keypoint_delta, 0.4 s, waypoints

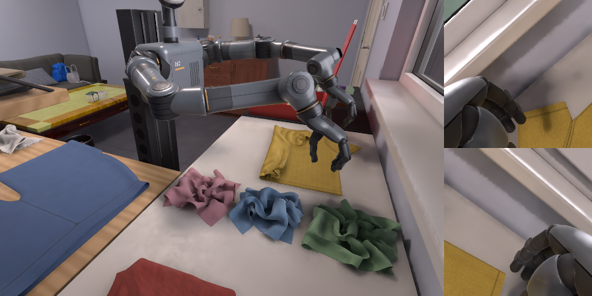R 285 342 575, -1 100 -1, 88 0 -47, 35, tips 16 21 124, 26 72 125, 6 73 125, -15 73 121. L 435 339 851, -1 100 0, -88 -1 47, 35, tips 16 -21 124, 26 -73 125, 6 -73 125, -15 -73 121. Base. Camera 1199, 0 47 88, 100 0 0

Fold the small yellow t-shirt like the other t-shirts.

R500499500499501501499501501t500500500i500500500m500499500r500499500 L500499500t500500500i500501500m500501500r500501500 B518500501
